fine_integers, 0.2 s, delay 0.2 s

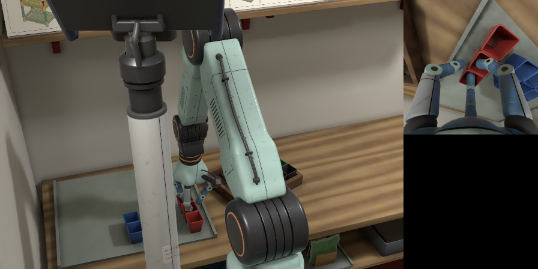R 430 -36 51, 2 0 -100, 7 100 0, 26, tips 0 -21 146, 18 10 147, -18 10 146. Base. Camera -593 375 996, 77 -33 -55, -40 -92 -1
43014,-3592,5081,1098,31244,-27,2570,0,-2092,14620,1790,1015,14666,-1833,1037,14631,0,0,0

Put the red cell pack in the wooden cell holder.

43015,-3596,5089,1098,31243,-28,1118,0,-1370,14619,1014,567,14679,-1152,698,14642,-24,1,1
